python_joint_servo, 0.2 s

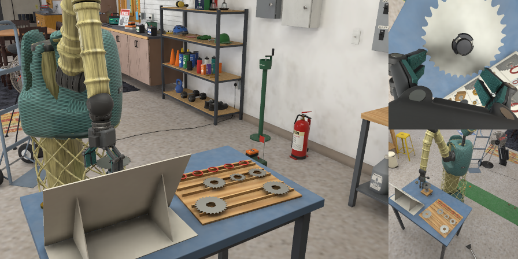R joints 163 23 -52 136 -9 -12 65, 320 -606 132, 0 -7 -100, 93 -36 2, 110. Torso joints 678. Base. Camera 772 -1744 716, -11 93 -35, 99 12 1
arm.servo_j([2.839, 0.401, -0.913, 2.372, -0.160, -0.216, 1.126])
arm.gripper.move(0.110)
torso.move(0.678)
base.move(0.000, 0.000, 0.000)

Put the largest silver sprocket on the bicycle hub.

arm.servo_j([2.842, 0.405, -0.919, 2.370, -0.163, -0.219, 1.122])
arm.gripper.move(0.100)
